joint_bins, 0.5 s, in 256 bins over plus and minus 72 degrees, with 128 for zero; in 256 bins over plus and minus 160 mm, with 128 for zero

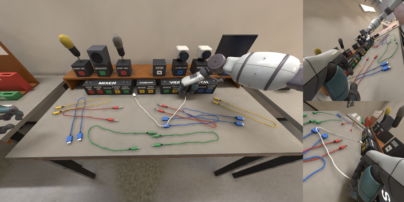R joints 123 55 -100 92 122 -53 -62, 764 -223 25, 6 4 -100, 10 99 5, 0, tips 26 46 133, 28 66 136, 9 54 88. L joints 124 112 -101 106 156 -55 -87, 488 570 111, 32 -39 -86, -54 67 -50, 14, tips 24 -34 133, 26 -82 136, 8 -54 93. Torso joints 328. Base. Head 0 45. Camera 246 0 480, 71 0 -71, 0 -100 0

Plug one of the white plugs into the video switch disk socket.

128 128 128 128 128 128 128 23 127 118 129 127 139 129 128 128 131 128 128 128 128 128 128 128 30 128 128 128 128 128 128 128 128 128 128 128 128 128 128 128
